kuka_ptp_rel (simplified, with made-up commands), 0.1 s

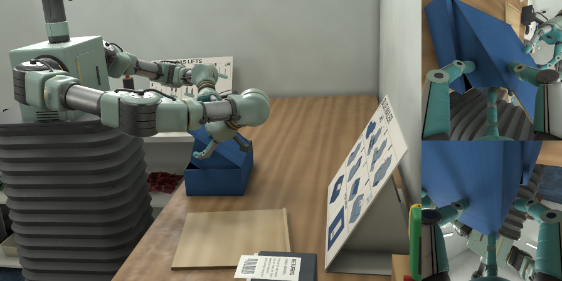R joints 80 27 -88 64 -85 130 -54, 444 -96 167, -73 50 -47, -60 -79 10, 82, tips 0 -49 147, 43 25 147, -43 24 147. L joints 47 58 -55 122 -99 53 -22, 439 110 141, 20 -82 -54, 46 -41 79, 62, tips 0 39 147, 34 -20 147, -34 -19 147. Torso joints 344. Base. Camera 759 -1398 583, -20 93 -30, 98 18 -9

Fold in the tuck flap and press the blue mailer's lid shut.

R: PTP_REL {A1 0.00, A2 -0.03, A3 -0.03, A4 -0.07, A5 -0.01, A6 0.04, A7 -0.07}
R: GRIP(81.6)
R: SET_middle({middle_x 1.3, middle_y 0.9, middle_z 0.0})
L: PTP_REL {A1 5.15, A2 -2.67, A3 -2.99, A4 -6.33, A5 2.44, A6 9.89, A7 -6.10}
L: GRIP(83.9)
L: SET_thumb({thumb_x 0.0, thumb_y 2.8, thumb_z -0.5})
